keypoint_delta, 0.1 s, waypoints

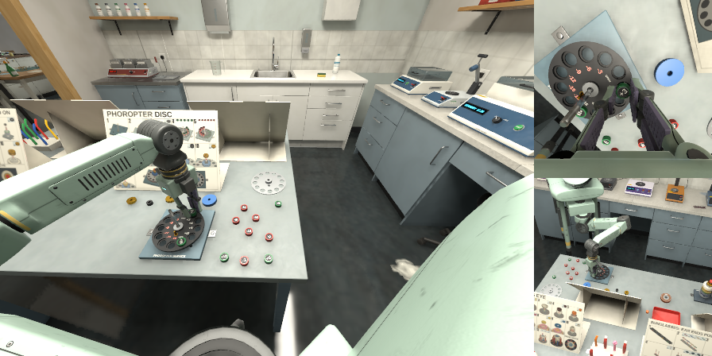R -238 433 363, 0 100 0, 53 0 85, 22. Base. Head -34 40. Camera 492, 0 64 76, 100 0 0

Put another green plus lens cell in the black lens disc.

R500513500512499519489499481 B500499500 E503499
